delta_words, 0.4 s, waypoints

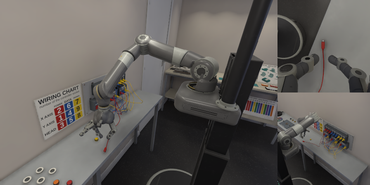R -166 590 677, -2 100 -2, -99 -1 12, 21, tips 0 -23 176, 30 124 157, 0 21 178, -30 125 157. Base. Camera 1523, 2 41 91, 100 -6 0

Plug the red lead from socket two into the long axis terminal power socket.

R right 1 down 69 near 6 tipaway 1 ccw 3 tipright 1 open 1t500500500i500500500m500500500
